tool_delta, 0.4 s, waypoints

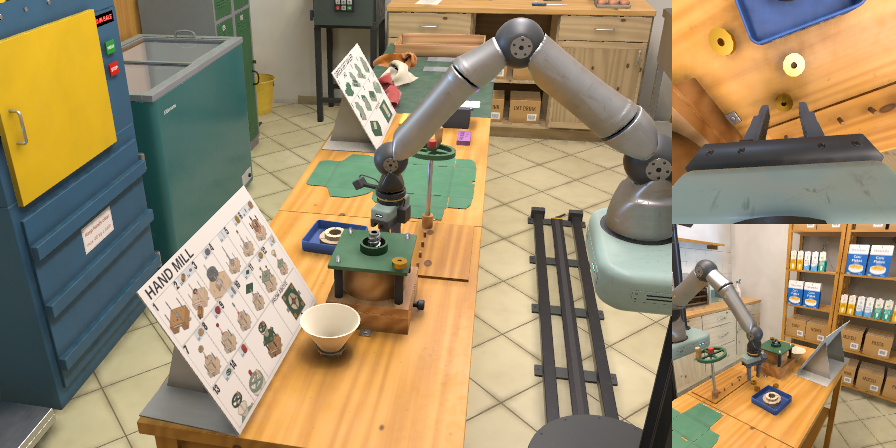R 111 806 1442, 0 100 0, 52 0 86, 42. Base. Camera 851, -1 46 89, 100 2 0

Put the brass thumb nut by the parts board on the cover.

R501499531
